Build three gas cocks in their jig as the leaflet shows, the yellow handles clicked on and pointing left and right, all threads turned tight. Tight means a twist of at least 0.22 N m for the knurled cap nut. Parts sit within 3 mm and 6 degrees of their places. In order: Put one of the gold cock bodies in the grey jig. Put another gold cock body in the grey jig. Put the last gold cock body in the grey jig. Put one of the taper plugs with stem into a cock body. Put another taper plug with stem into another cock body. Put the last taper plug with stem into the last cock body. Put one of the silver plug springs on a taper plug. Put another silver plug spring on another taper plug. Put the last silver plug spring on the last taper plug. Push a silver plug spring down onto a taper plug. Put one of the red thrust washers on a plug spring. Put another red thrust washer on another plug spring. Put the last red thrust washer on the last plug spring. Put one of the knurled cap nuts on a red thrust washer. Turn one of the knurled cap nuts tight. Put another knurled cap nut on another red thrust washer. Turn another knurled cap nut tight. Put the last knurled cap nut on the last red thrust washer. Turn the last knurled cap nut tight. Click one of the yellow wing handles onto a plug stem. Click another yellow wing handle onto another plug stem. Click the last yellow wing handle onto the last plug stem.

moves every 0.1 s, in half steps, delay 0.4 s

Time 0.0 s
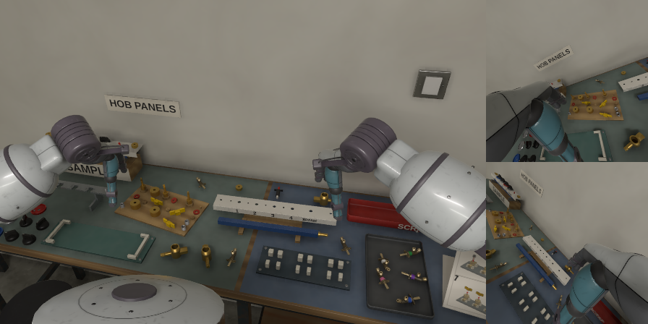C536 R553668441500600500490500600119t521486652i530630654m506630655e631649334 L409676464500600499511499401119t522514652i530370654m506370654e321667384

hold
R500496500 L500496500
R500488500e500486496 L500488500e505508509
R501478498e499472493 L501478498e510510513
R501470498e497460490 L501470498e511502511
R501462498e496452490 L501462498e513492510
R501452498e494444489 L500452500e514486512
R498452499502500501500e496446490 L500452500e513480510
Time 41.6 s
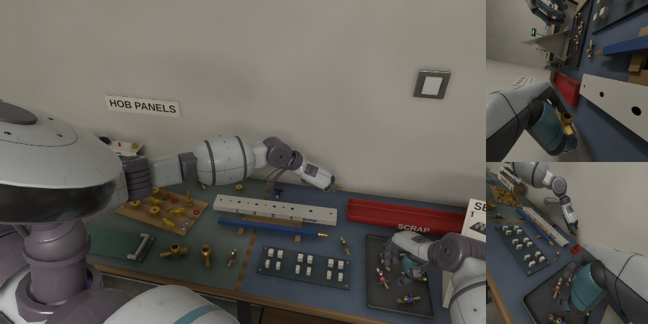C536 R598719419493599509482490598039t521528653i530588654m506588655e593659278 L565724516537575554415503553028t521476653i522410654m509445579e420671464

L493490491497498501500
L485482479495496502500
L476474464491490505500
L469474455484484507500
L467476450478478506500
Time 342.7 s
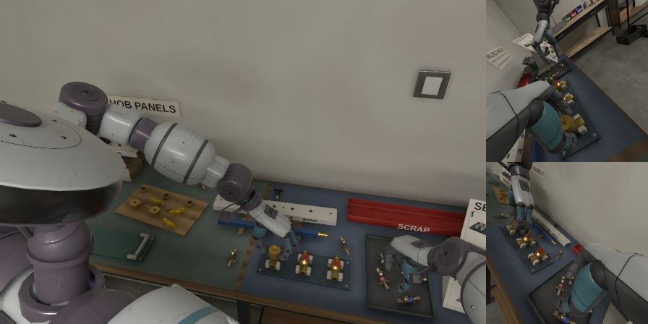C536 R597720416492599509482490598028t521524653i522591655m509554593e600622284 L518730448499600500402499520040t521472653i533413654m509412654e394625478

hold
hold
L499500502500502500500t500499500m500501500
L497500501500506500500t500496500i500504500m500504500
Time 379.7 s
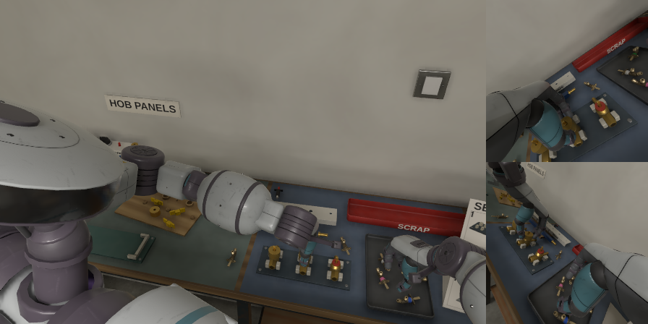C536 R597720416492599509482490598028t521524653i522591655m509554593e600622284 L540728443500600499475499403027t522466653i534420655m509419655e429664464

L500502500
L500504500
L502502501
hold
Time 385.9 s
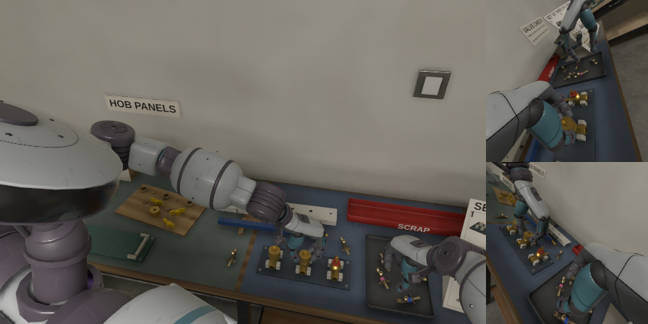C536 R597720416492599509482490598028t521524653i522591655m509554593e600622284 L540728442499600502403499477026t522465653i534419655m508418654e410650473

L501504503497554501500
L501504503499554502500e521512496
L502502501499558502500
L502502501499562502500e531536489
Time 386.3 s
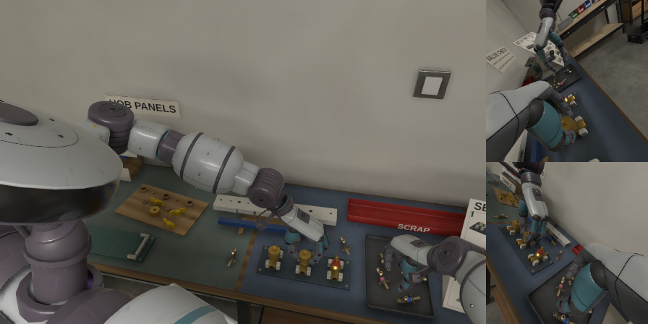C536 R597719416492599509482490598028t521524653i522591655m509554593e600622284 L540728442500600501403500523026t522465653i534420655m508418654e411637475

L502502501499564502500
L502504501499570502500
L502504501499584502500e575528475
L502504501501598503500
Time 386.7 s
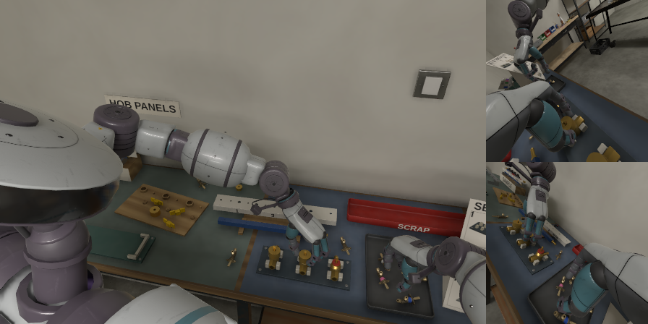C536 R597720416492599509482490598028t521524653i522591655m509554593e600622284 L540728443500600501420499559026t522465653i534420655m508419654e414639475

L503504499501610503500e616504459
L503504499500616504500
L503502499502620505500e626486446
L503502497503618503500
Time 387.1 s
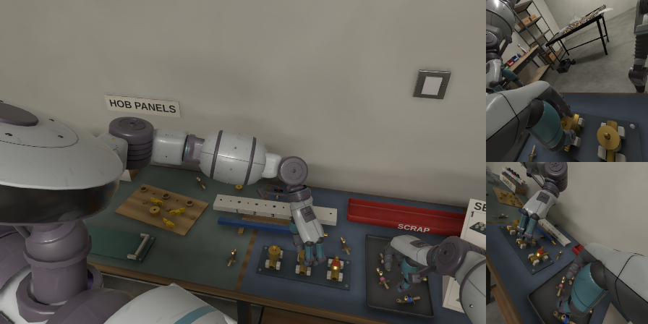C536 R597719416493599509482490598028t521524653i522591655m509554593e600622284 L540728443501600500462500593026t522465653i534420655m508418654e424647471

L503502497503606503500e592478449
L503502499503586503500
L503502499503552503500
L501502498503522503500t499485496
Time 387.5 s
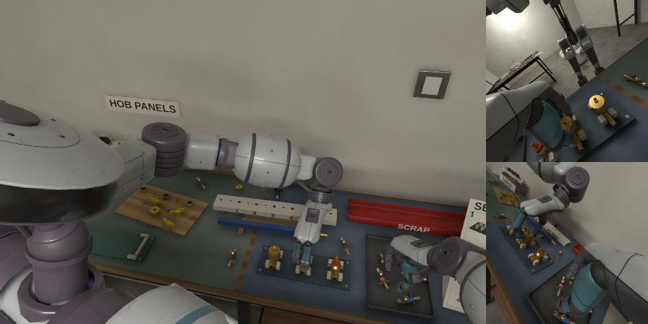C536 R597720416492599509482490598028t521524653i522591655m509554593e600622284 L540728443501600500542500591026t522466653i534420655m508419654e447647462

hold
hold
L501502498500498500500t500492498i499505499m500504499
L501502498500494500500t500499500i500501500m500501500
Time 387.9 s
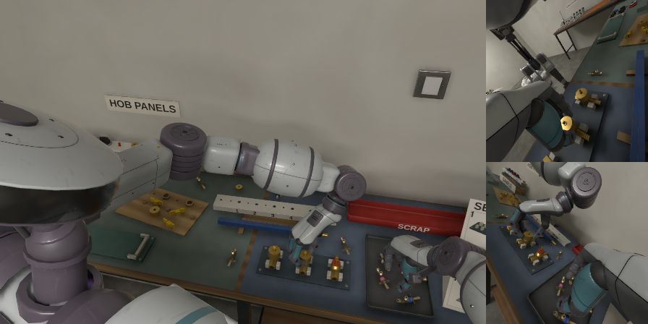C536 R597720416492599509482490598028t521524653i522591655m509554593e600622284 L540728443500600500581500559026t522466653i534420655m508419654e460643455

L501502498500486500500t501500500i500499500m500499500
L501502498501472498500t501500500e485502511
L500504500501434498500t501500500i500498500m500499500
L499502502501400498500t500501500m500499500e423518544
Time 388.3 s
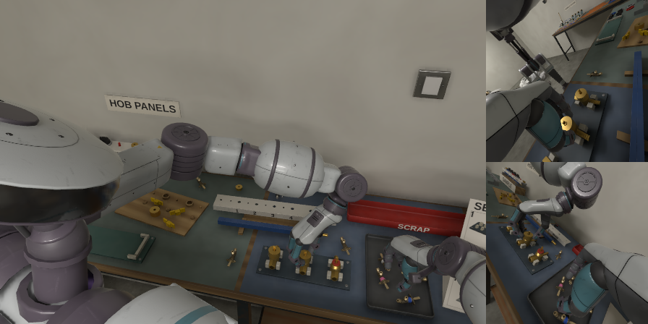C536 R597720416492599509482490598028t521524653i522591655m509554593e600622284 L540728443500600500581500559027t522466653i534420655m508419654e461643455

L497502503499382497500t500504500i500496500m500495500e397520555
L497500503497378497500t500504500i499496500e380514557
L497498501498378495500t500502500
L498498499498382495500i500497500m500499500e375498546
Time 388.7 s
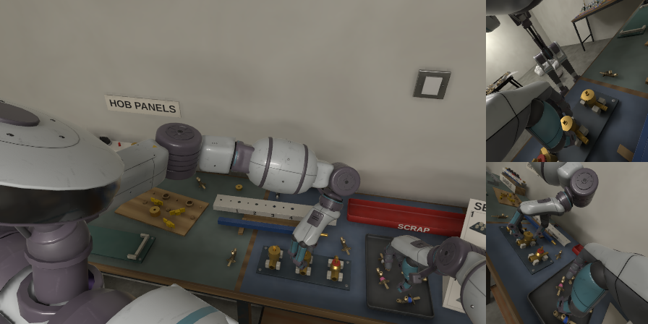C536 R597720416492599509482490598028t521524653i522591655m509554593e600622284 L540728443499600502557499582031t522468653i534417655m508417655e457644457

L499498497498396495500
L499496497498412495500t500501500i500499500e415474528
L499498497498420495500m501500500
L501498498498432495500e458444517
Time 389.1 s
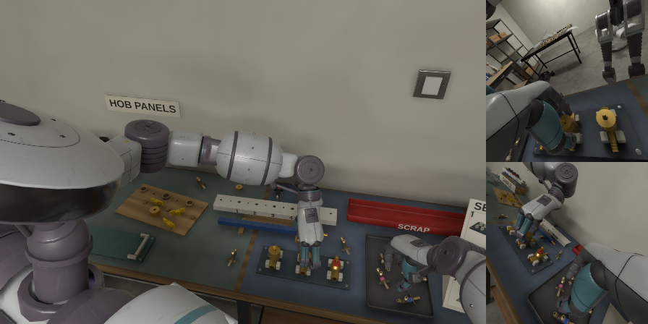C536 R597719417492599509482490598028t521524653i522591655m509554593e600622284 L540729443498600502475497597039t522471653i533413655m508412654e435647468

L499500497498446495500
L501498498500454496500e493440508
L499502497501456498500
L501498498501456498500e510436502
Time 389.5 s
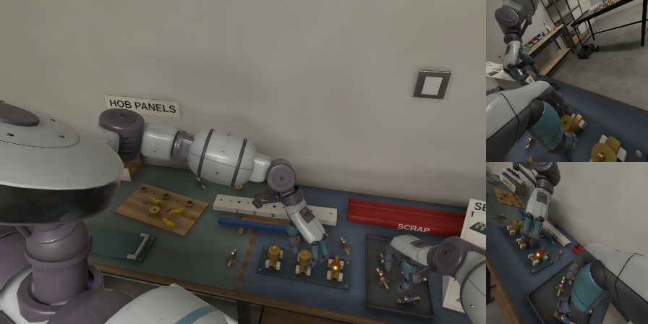C536 R597719416492599509482490598028t521524653i522591655m509554593e600622284 L540728443498600501422498563040t522472653i533412655m509412654e417642474

L499500497500456500500
L499500497500456500500
L499502497500454500500e487524501
L501500498499452497500
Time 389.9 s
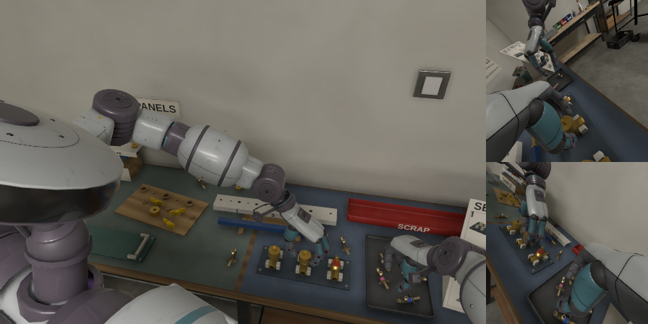C536 R597720417492599509482490598028t521524653i522591655m509554593e600622284 L540728443500600501406499533040t522472653i533412655m509412654e415629475

L502498501501452498500
L501502498501446498500e496552498
L503500497501428498500
L503500497500410500500e532560485
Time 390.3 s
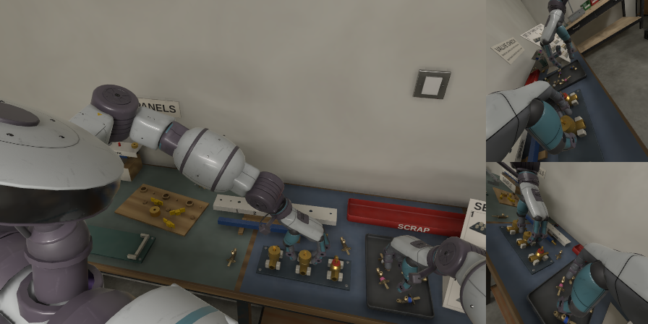C536 R597720416492599509482490598028t521524653i522591655m509554593e600622284 L539728442499600500400499501040t522472653i533412655m509412654e415626476

L503498497502396501500e561556477
L505498498503386499500e587554467
L502504496502378501500e602562457
L504500500502378501500
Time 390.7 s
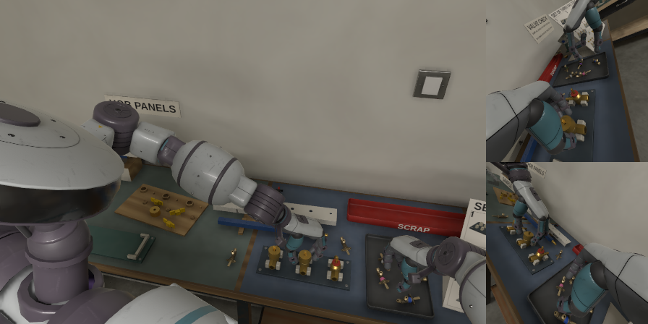C536 R597720416492599509482490598028t521524653i522591655m509554593e600622284 L540729442500600499410500457040t522472653i533412655m509412654e414637475

L503500497501390503500e600552446
L500504496500406504500e593508458
L501500498502440505500e569476474
L501500498503474503500
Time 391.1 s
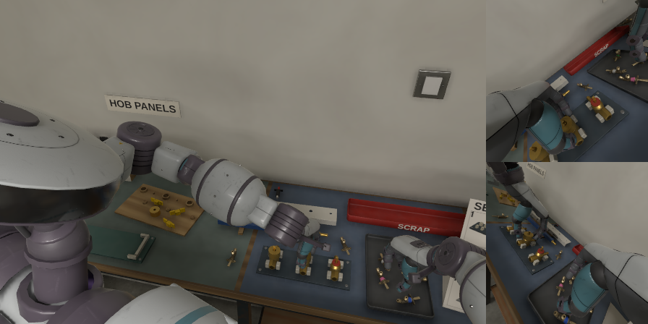C536 R597719416492599509482490598028t521524653i522591655m509554593e600622284 L540728442502600499470500405040t522472653i533412655m509412654e428649469

hold
hold
L497498501499502502500i500502500m500501500
L500500500499506502500t500497500i500505500m500504500
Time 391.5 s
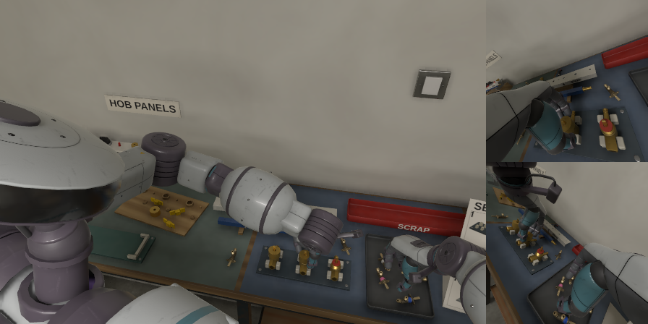C536 R597720416492599509482490598028t521524653i522591655m509554593e600622284 L541728442501600500525500403040t522472653i533412655m509412654e445653461

L500500500499514502500t500496500i500506500m500505500
L500500500500530500500i500506499m500505500
L497500501500566500500t500497501i500507500m500499500e454458533
L496500498500600500500t500497501i500501500
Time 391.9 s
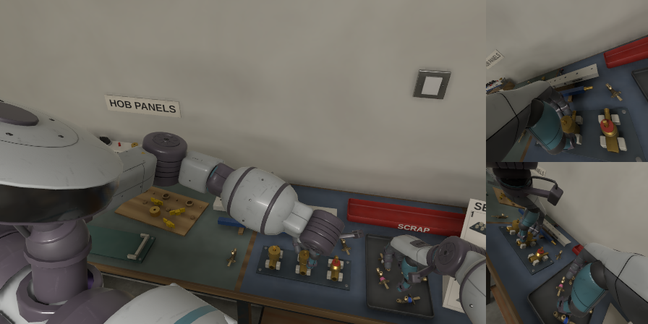C536 R597720417492599509482490598028t521524653i522591655m509554593e600622284 L540728442500600500526500403039t522472653i533413655m509413654e446653461

L496498498499618502500t500496500e405438552
L494502500497622501500i500503499m500504499e397442546
L495500502497618501500t500492497i499507498m499507498e402442540
L494498504496612498500t500487496i499511497m499510497e417444529
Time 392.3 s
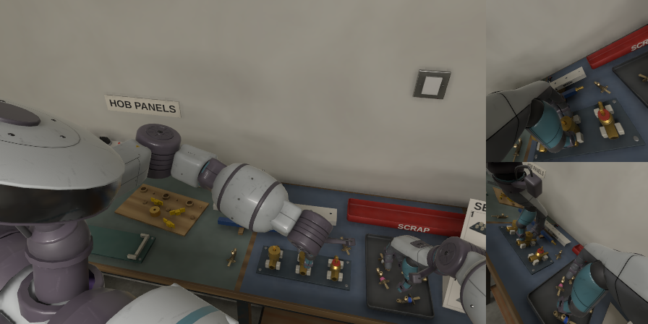C536 R597720416492599509482490598028t521524653i522591655m509554593e600622284 L540728442499600501492501400031t522468653i534419655m509415655e442649464

L495500502496598498500t500485496
L497498503496582498500m500508498e470440509
L497500503496574500500
L497500503497564501500t499486496
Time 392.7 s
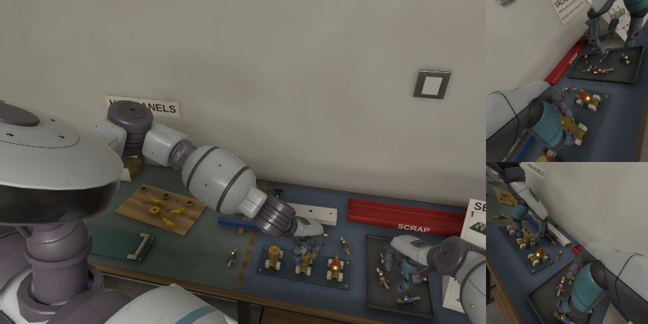C536 R597719416492599509482490598028t521524653i522591655m509554593e600622284 L540729442498600501420499441028t523466653i534420655m509417654e424636473

L498500504497550501500
L498500504497538501500
L498498506497534501500
L500500506499532502500e507496499
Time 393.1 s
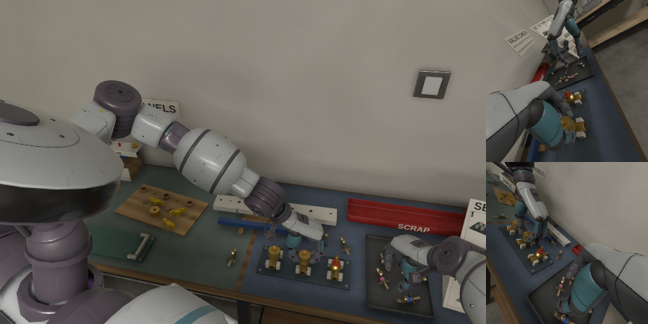C536 R597719417492599509482490598028t521524653i522591655m509554593e600622284 L540728442499600501400499496026t523465653i534420654m509417654e417624475

L500500504500532500500e482548508
L499500502497534501500e467582512
L498498504497536501500e467596508
L500500500499546502500
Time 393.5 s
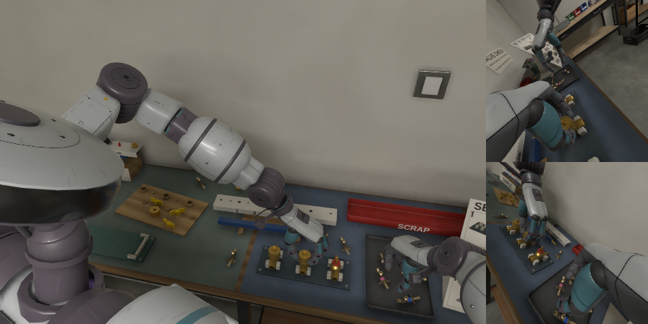C536 R597720416492599509482490598028t521524653i522591655m509554593e600622284 L540728442500600501403500525026t523465653i534420654m509417654e423612474

L501500503499558502500
L502500501499564502500
L501500503499570502500
L501500503499582502500e566542475
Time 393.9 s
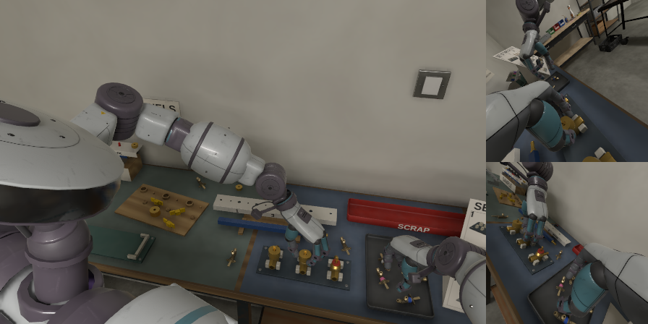C536 R597720417492599509482490598028t521524653i522591655m509554593e600622284 L539728443500600500412500548026t522465653i534421654m509417654e418625475

L504500502499596502500
L504500502501608503500e614514458
L504500500502618505500
L506500500502622505500e632488442
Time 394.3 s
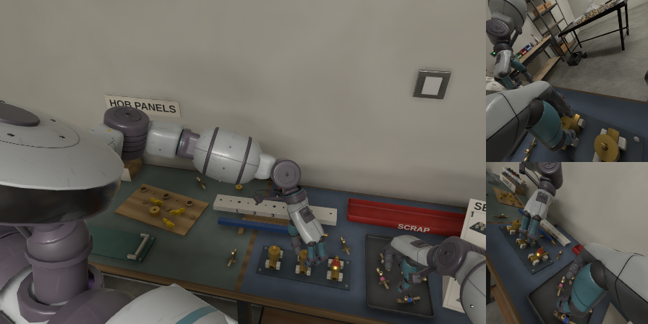C536 R597720416492599509482490598028t521524653i522591655m509554593e600622284 L540728443500600500445500583026t522465653i534421654m509417654e421640473

L507500499502620505500
L505498498503606503500e596478446
L503498497505588504500
L503498499505554504500
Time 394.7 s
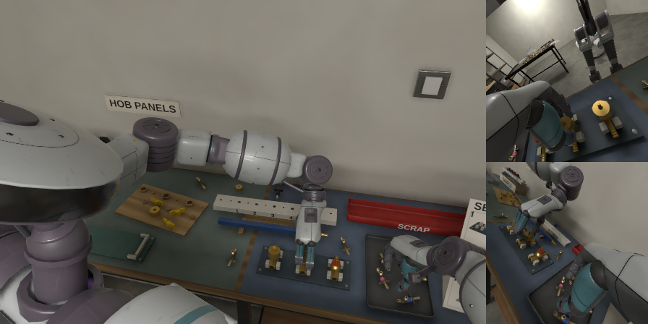C536 R597720417492599509482490598028t521524653i522591655m509554593e600622284 L540729443501600499521500598026t522465653i534421654m509417654e441645466

L501500498503522503500
hold
hold
L502500501502498501500t499489497i499507498m500506498
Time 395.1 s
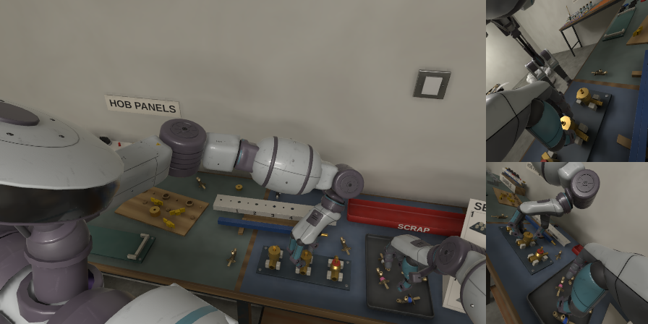C536 R597719417492599509482490598028t521524653i522591655m509554593e600622284 L540729443500600499579500561026t522465653i534421654m509417654e460641456

L502500501500494500500t500496499i499502499m500503499
L500500500500484500500t500501500i500499500m500499500
L500500500501470498500e483500515
L500500500501436498500t500501500i500499500m500499500
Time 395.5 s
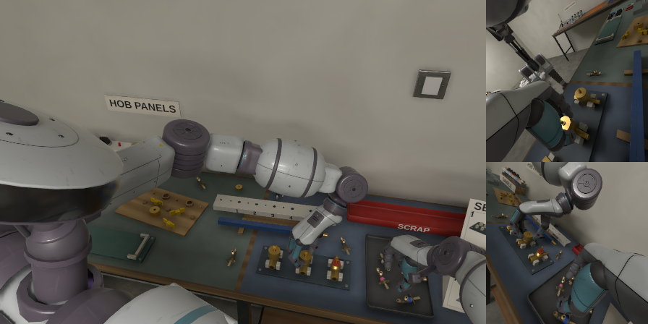C536 R597720417492599509482490598028t521524653i522591655m509554593e600622284 L540728443499600500582501558026t522465653i534421654m509417655e462641454

L497500501501400498500i500499500e423514544
L497500503499382497500t500503500i500498500m500498500
L497498503499378497500t500504500i500496500m500496500e381508559
L496502500497380497500i499496500m500497500e373502556
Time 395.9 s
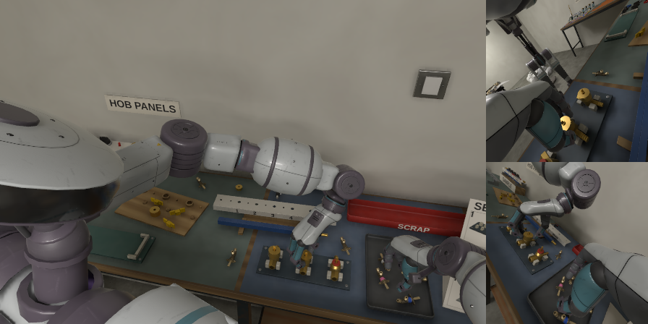C536 R597720416492599509482490598028t521524653i522591655m509554593e600622284 L541728443500600501571500570030t522467653i534419654m509415655e460641455

L496500498498382495500m500499500
L498494499498396495500i500497500e393478538
L497498497498412495500
L499498497500420496500i500499500e442452521
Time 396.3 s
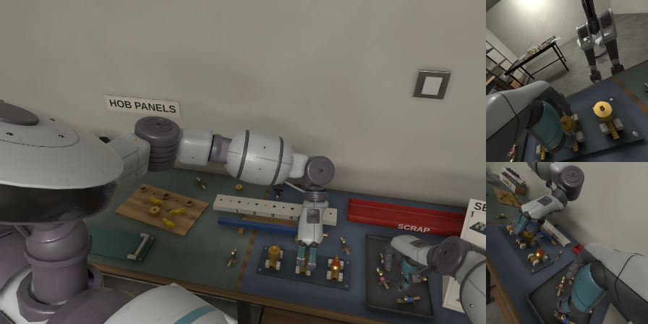C536 R597720417492599509482490598028t521524653i522591655m509554593e600622284 L540729443498600502496498600036t522470653i535416655m509412655e442644465

L499500497500434496500t499501500
L498498499500448496500e481444509
L498502499499458497500e498438506
L500500500501460498500e515420500
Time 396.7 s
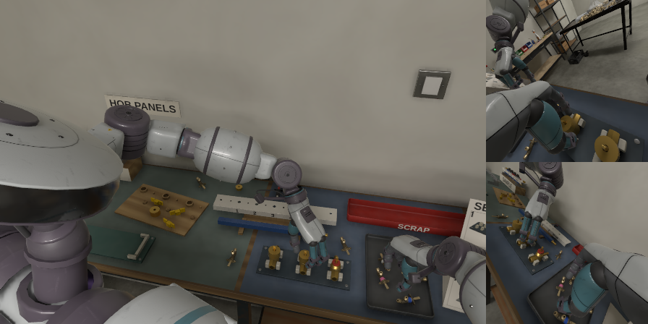C536 R597720416492599509482490598028t521524653i522591655m509554593e600622284 L540729443498600501431498573039t522471653i534412655m509412655e422639473

L499500497501460498500e516432498
L497498497501460498500e500470500
L498502495498458499500e479528504
L501500498500454500500e461572506
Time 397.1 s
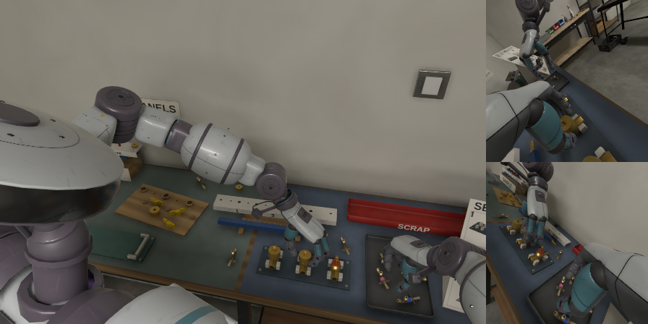C536 R597720416492599509482490598028t521524653i522591655m509554593e600622284 L540728443499600500409499542040t521472653i534412655m509412655e417627475

L499500502500450500500
L502500501501448498500
L503498499501446498500
L503500497503432499500
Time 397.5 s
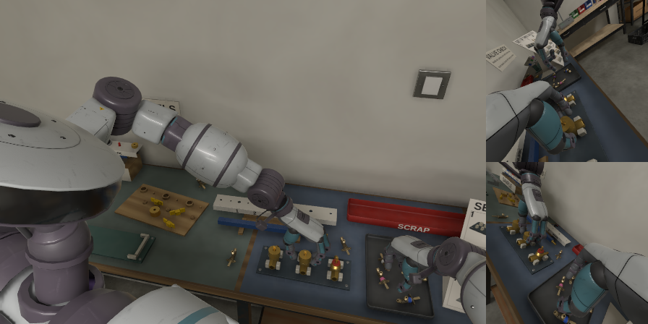C536 R597720416492599509482490598028t521524653i522591655m509554593e600622284 L540728442499600500401499513040t521472653i534412655m509412655e418621475

L503500497503416499500e527562487
L503500497501402498500e553556481
L503500499501390498500
L503500497502384501500e598556460
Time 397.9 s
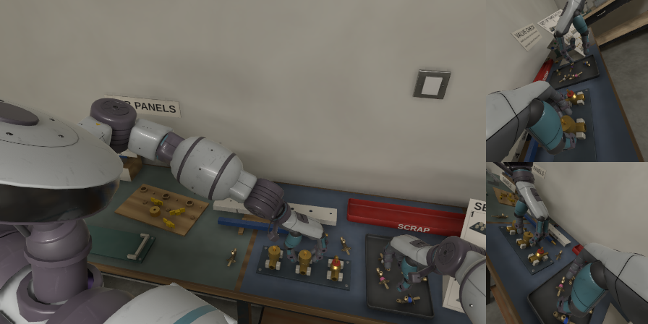C536 R597720417492599509482490598028t521524653i522591655m509554593e600622284 L539728442499600499403499475040t521472653i534412655m509412655e412635475

L504502495501384503500e612538453
L506500496503390503500e608532452
L503500497503404503500e596518455
L499504497502424505500e575504464
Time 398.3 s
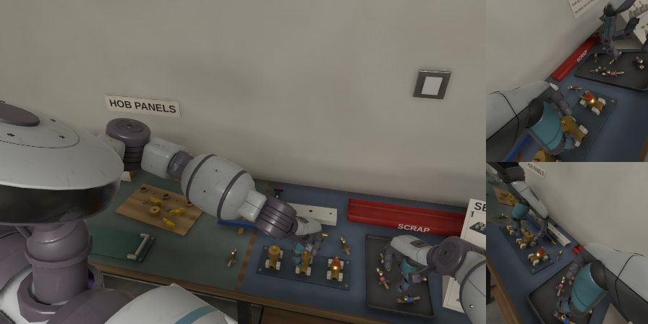C536 R597720417492599509482490598028t521524653i522591655m509554593e600622284 L540728442501600499444500417040t521472653i534412655m509412655e421648472

L500498500503458503500
L499500497501486503500
hold
L500500500499500502500
